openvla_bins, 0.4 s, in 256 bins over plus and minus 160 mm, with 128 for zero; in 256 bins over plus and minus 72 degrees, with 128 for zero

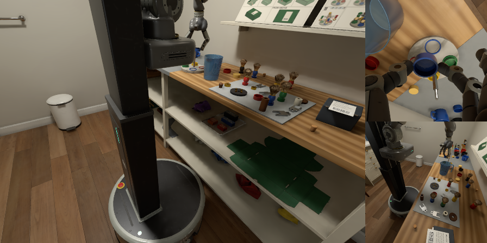R 98 -502 1125, 0 76 65, -96 -17 20, 41, tips 0 -34 175, 30 94 176, 0 30 178, -30 95 177. Base. Camera 1226, 3 -84 -55

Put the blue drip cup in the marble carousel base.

114 176 186 128 127 127 43 128 128 128 128 128 128 128 128 128 128 128 128 128 128 128
